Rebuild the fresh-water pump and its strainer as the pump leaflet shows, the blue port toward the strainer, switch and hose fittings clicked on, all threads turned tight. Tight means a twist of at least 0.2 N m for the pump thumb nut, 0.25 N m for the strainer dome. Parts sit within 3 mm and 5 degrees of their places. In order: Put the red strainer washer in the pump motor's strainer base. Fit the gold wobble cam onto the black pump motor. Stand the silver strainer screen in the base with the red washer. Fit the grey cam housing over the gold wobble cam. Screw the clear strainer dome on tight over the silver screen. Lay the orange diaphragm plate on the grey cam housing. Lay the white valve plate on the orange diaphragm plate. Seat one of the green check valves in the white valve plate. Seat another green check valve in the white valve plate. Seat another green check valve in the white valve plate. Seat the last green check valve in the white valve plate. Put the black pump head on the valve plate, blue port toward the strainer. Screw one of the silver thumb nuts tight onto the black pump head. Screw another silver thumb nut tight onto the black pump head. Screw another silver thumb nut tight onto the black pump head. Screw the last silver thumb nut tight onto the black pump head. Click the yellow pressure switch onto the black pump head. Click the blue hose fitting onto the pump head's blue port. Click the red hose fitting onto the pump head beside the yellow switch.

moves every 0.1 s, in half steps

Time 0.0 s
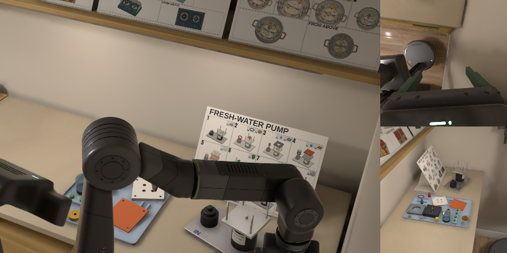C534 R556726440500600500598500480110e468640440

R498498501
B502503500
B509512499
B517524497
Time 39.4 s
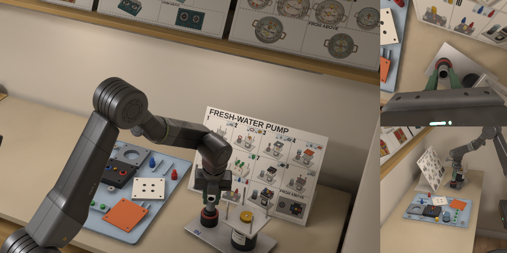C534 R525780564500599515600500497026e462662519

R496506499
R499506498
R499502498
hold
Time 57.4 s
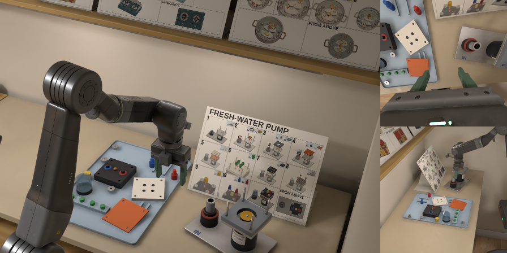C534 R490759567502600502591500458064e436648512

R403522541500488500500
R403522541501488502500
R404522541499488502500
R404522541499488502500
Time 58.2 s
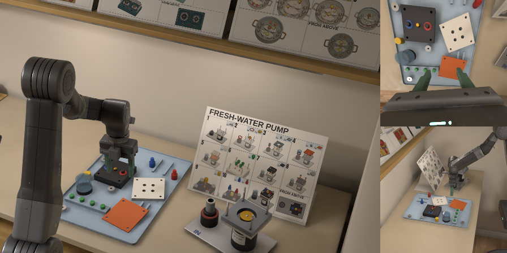C534 R449770586501600501597499475064e420649522

R405522539499488502500
R404522541499488502500
R406522542499488502500
R414528535499488502500
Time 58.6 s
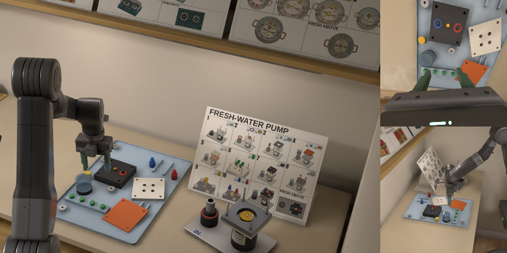C534 R428775595500600500599499484064e412653529

R428530531500490500500
R454530519502494501500
R477526508
R494514500
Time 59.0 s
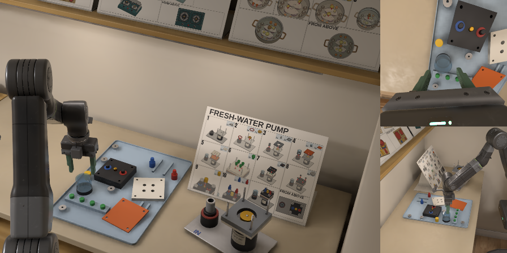C534 R417781600501600500599500489064e406657535

R499504498
hold
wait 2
R502498499
R504498499
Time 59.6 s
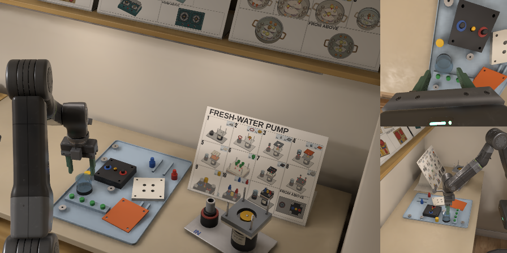C534 R417782600500600500599500489064e406657535

hold
hold
R501500498
hold
hold
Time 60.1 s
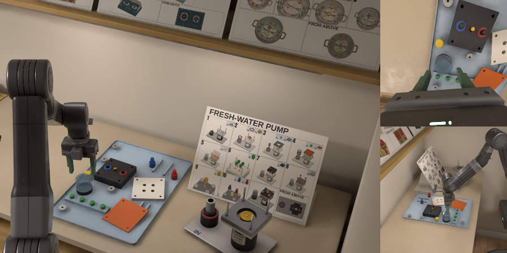C534 R418782600500600500599500489064e406658535

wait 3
R500514500
R501530502
R501536504
R502534501
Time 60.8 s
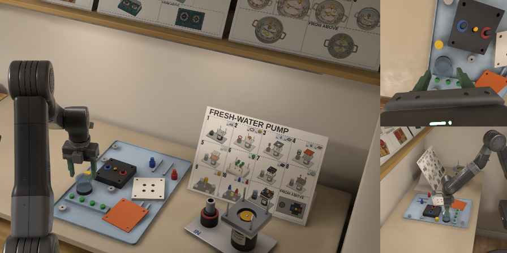C534 R418788601500600500599500489064e406660539

R501528498500500500500
R501522496
R501512498
R501502498500500500472
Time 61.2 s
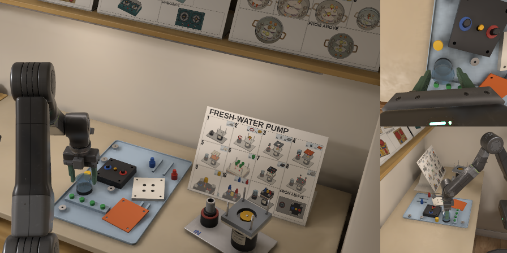C534 R418793601500600500599500489064e406663542

hold
hold
hold
hold
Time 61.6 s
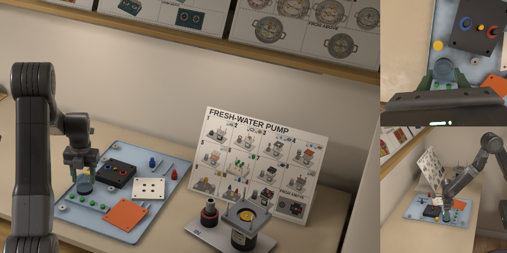C534 R418793601500600500599500489053e406663542

R501500498
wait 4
R503484497
R512468495
R537456485
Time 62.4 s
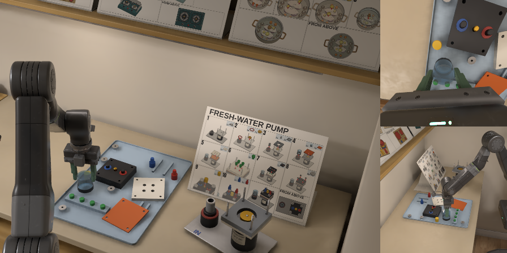C534 R420788600500600500599500489052e407661540

R564454476
R587458469
R598468466
R600474464
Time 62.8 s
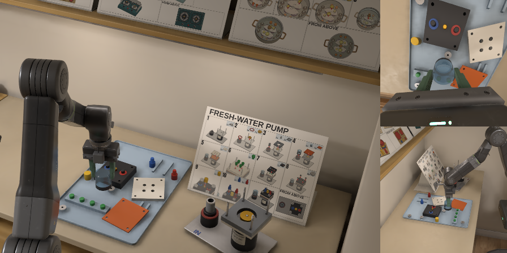C534 R438781594500600500599500489052e415656533

R600474464
R601474462
R601474462
R600474464
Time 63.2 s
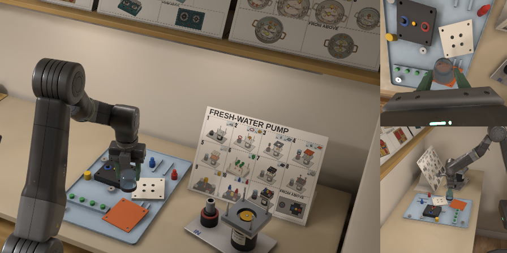C534 R460775586500600500599500489052e426653528

R600474464
R600474464
R598474464
R598474464
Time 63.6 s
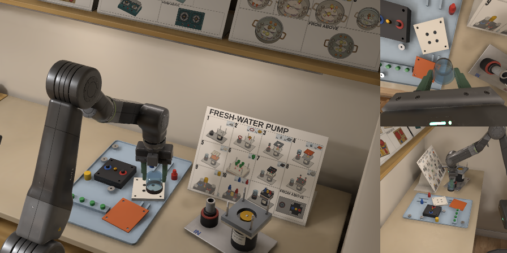C534 R482770579500600500599500489052e435653523

R598474464
R598474464
R598474464
R600476464
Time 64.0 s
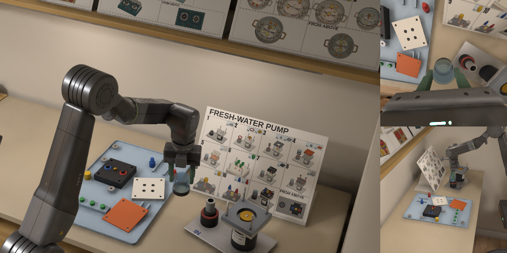C534 R504765571500600500599500489052e445654520

R598478466
R592486466
R580496469
R553508479
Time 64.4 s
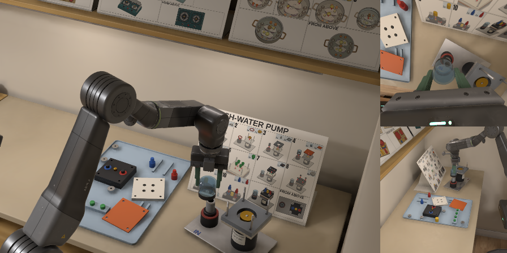C534 R523763565500600500599500489052e455658519

R525516490
R505512495
hold
R498498499
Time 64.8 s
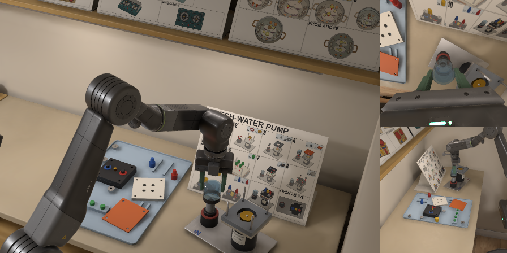C534 R525765564500600500599500489052e458660519

R498498499
hold
hold
R494498498
hold
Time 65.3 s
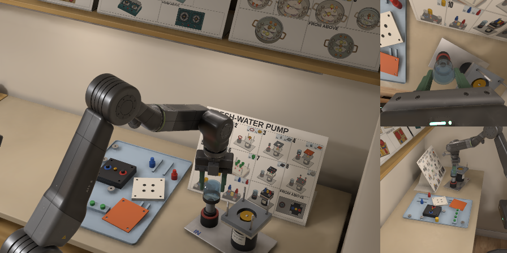C534 R525765564500600500599500489052e458660519

R494496498
hold
R496498499
hold
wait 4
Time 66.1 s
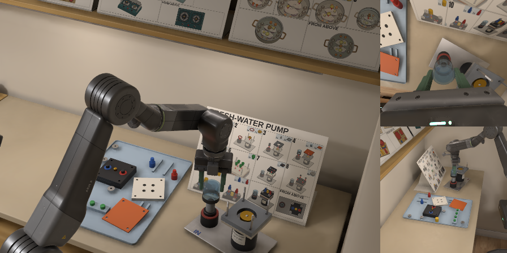C534 R524765564500600500599500489052e458660519

R499514498
R498532499
R498544499
R498544499
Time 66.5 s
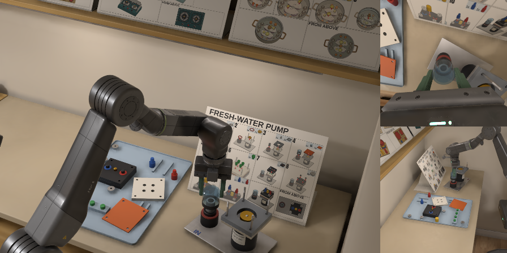C534 R524773564500600500599500489052e460662521

R497536497
R497524497
R497516497
R498510499
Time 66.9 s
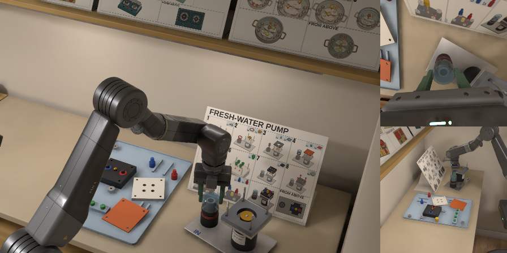C534 R524778564500600500599500489052e462664523

hold
hold
R498498499500542500500
R498500499500584500500
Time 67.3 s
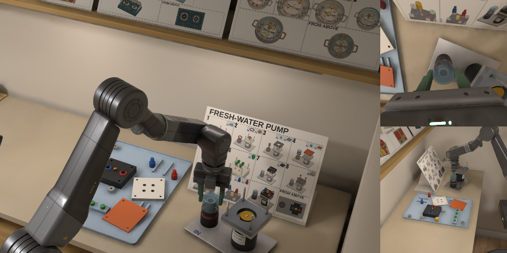C534 R524779564500600500595500468052e462665524

R498500499500600500500
R498500499500600500500
R498498499500600500500
R498498499500600500500
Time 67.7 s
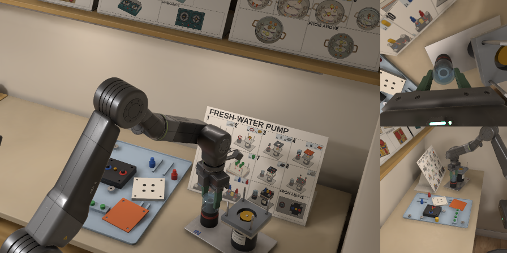C534 R524779564500600500548500412052e462665524

R499498498501600498500
R499498498501600498500
R498498499500600500500
R498498499500602500500
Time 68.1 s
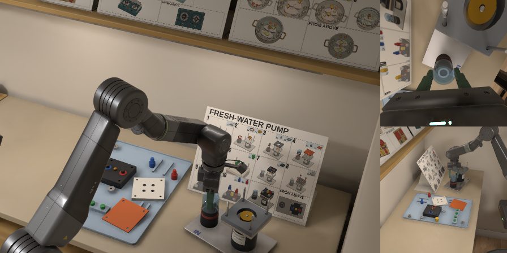C534 R524779564500600500476500403052e462665524

R498498499500602500500
R499498498500600500500
R499498498500600500500
R499498498500600500500
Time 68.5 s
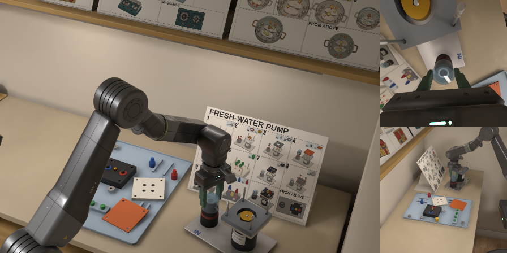C534 R524779564500600500416500446052e462665524

R499498498500600500500
R499498498500602500500
R499498498500602500500
R498500499500594500510
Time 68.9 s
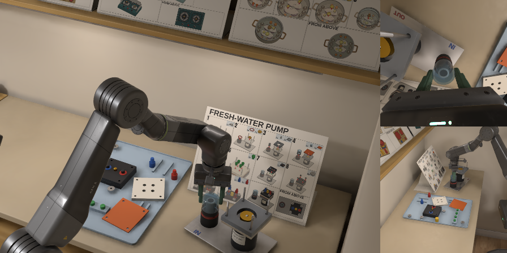C534 R524779564500600500402500517052e462665524

R498498499500558500500
R498498499500522500500
hold
R497500497500492500500
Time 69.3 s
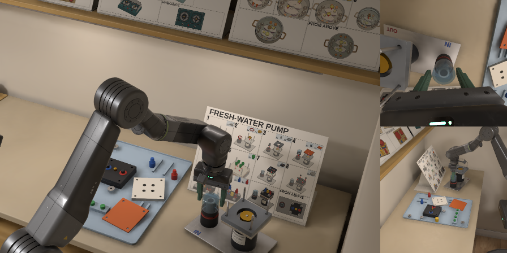C534 R525779564500600500406500534062e462665524

R497498497500452500500
R496498499500412500500
R498498499500392500500
R498498499500388500500
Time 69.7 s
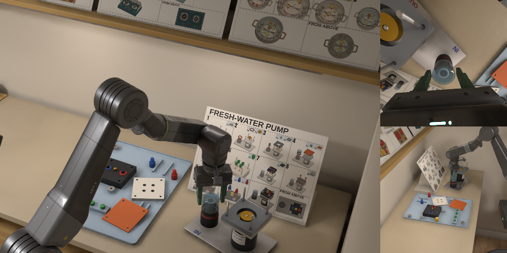C534 R524779564500600500404500471062e462665524

R499498498500388500500
R497498497500388500500
R496498499500388500500
R498498499500388500500
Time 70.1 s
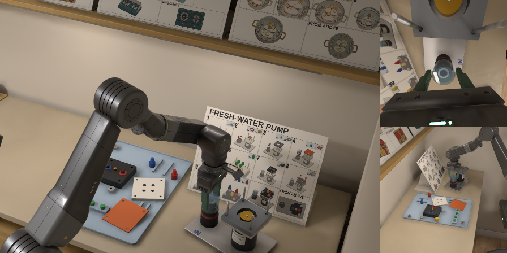C534 R524779564500600500457500410062e462665524

R498498499500388500500
R499498498500388500500
R497498497500388500500
R497498497500388500500
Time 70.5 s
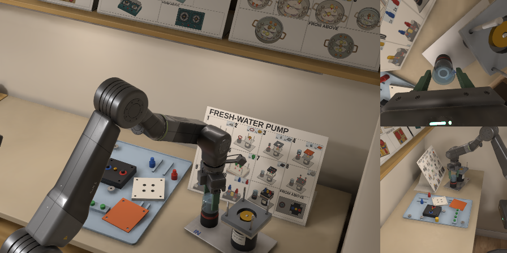C534 R524779564500600500538500408062e462665524

R498498499500388500500
R498498499500390500500
R498498499500390500500
R496498499500388500500
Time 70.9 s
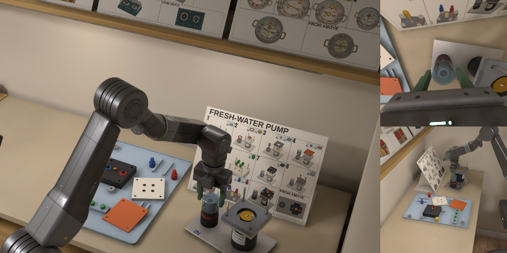C534 R524779564500600500594500466062e462665524

R498498499500388500500
R499498498500388500500
R499498498500388500500
R497498497500388500500
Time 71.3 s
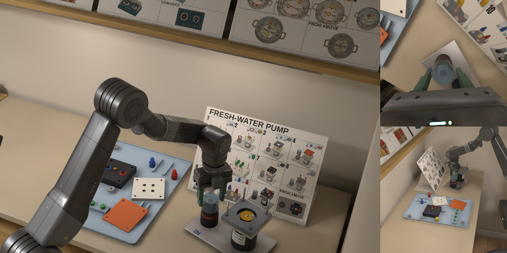C534 R524779564500600500588500547062e462665524

R496498499500388500500
R498498499500388500500
R498498499500388500500
R499498498500388500500
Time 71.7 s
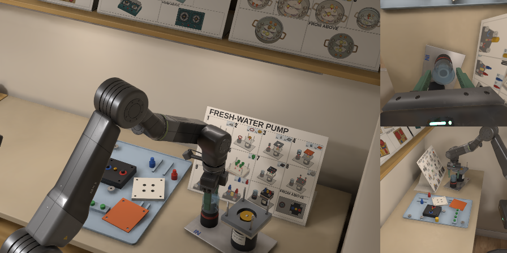C534 R524779564500600499524501597062e462665524

R497498497502388501500
R496498499502396501474
R498498499501434498500
R498498499501474498500
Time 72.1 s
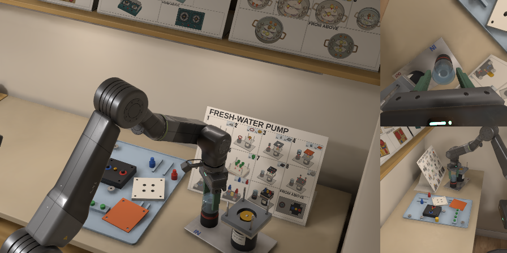C534 R524779564500600500465500594055e462665524

R499498498500494500500
hold
hold
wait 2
R498498499500544500500
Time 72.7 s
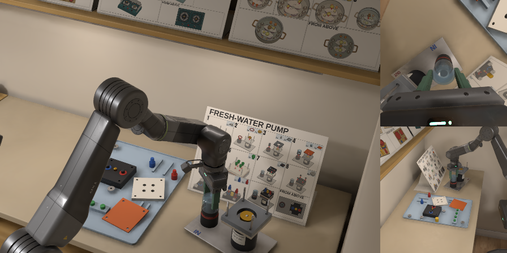C534 R524779564500600500467500594053e462665524

R498498499500586500500
R498498499500602500500
R498498499500604500500
R498498499500604500500
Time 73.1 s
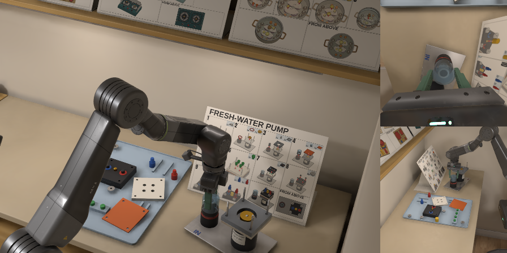C534 R524779564500600500541500591053e462665524

R498498499500604500500
R498498499500604500500
R498498499500604500500
R498498499500604500500
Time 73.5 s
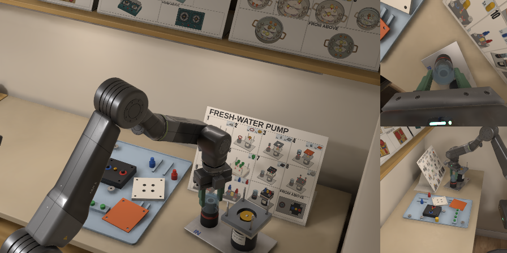C534 R524779564500600500593500537053e462665524

R498498499500604500500
R498498499500604500500
R498498499500604500500
R498498499500604500500
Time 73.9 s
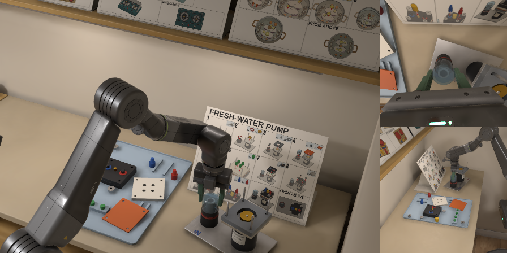C534 R524779564500600500592500461053e462665524

R498498499500604500500
R498498499500606500500
R498498499500606500500
R498498499500604500500
